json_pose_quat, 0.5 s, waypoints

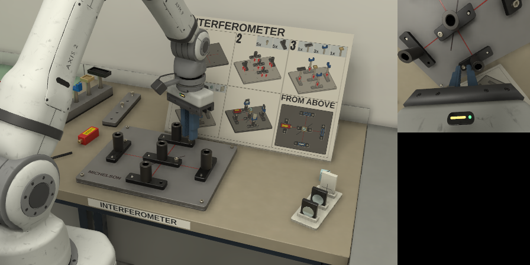R 551 -144 47, 0 0 -100, 52 85 0, 14. Base. Camera -489 -426 670, 84 21 -50, 25 -97 1
{"arm": {"position": [0.551, -0.144, 0.047], "rotation": [0.000, 0.273, 0.962, 0.000], "gripper": 0.014}, "base": [0.000, 0.000, 0.000]}

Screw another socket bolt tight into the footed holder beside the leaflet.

{"arm": {"rotation": [0.000, -0.294, 0.956, 0.000]}}
